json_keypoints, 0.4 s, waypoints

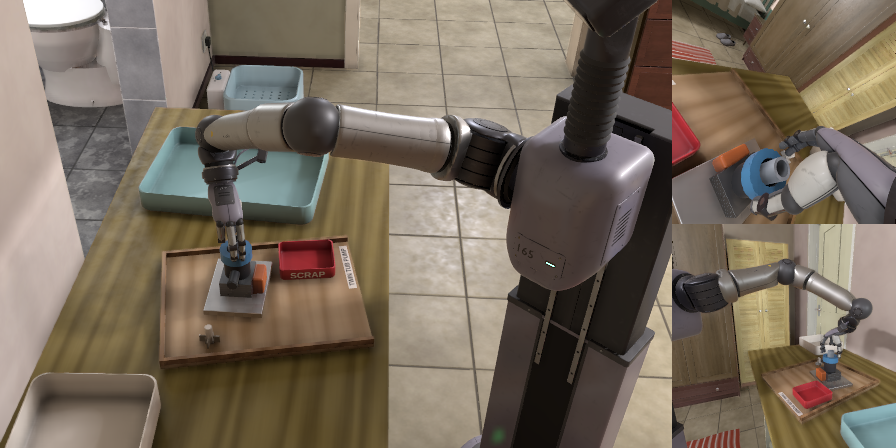R 315 -503 127, 0 0 -100, 56 83 0, 65, tips 13 1 104, 20 78 106, 5 78 105, -9 34 55. Base. Camera 1028 412 1070, -58 -54 -62, -69 73 1
{"arm": {"points": [314.7, -503.1, 247.3, 290.7, -538.0, 127.3, 338.6, -468.0, 127.3], "thumb": [12.5, 0.5, 104.5], "index": [20.3, 77.9, 105.8], "middle": [5.5, 77.9, 105.4], "ring": [-8.7, 33.9, 55.3]}, "base": [0.0, 0.0, 0.000]}

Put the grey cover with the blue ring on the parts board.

{"arm": {"points": [315.0, -501.9, 251.6, 295.2, -531.0, 131.6, 334.9, -472.8, 131.6], "thumb": [12.6, 8.9, 104.5], "index": [20.3, 74.2, 105.8], "middle": [5.4, 69.2, 105.4], "ring": [-8.7, 33.9, 55.6]}, "base": [0.1, 0.0, 0.000]}
